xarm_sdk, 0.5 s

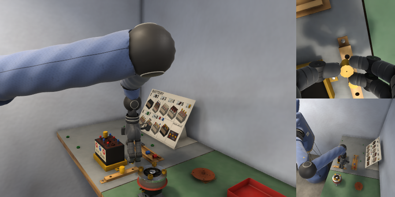R 614 -416 62, -1 0 -100, -57 -82 0, 12, tips 0 -19 158, 15 15 160, -15 16 160. Base. Camera -54 -1042 558, 76 61 -23, 63 -78 1
arm.set_servo_cartesian([614.0, -415.7, 62.0, 179.7, 0.4, -34.8])
arm.set_gripper_position(64)
arm.move_thumb(0.0, -18.9, 158.3)
arm.move_index(15.2, 14.5, 159.7)
arm.move_middle(-15.2, 15.6, 160.4)
base.move(0.0, 0.0, 0.0)

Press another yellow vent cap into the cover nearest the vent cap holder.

arm.set_servo_cartesian([598.5, -336.5, 141.3, 177.6, 1.9, -21.2])
arm.set_gripper_position(0)
arm.move_thumb(0.0, -12.4, 155.3)
arm.move_index(15.2, 9.0, 157.2)
arm.move_middle(-15.2, 8.6, 156.9)
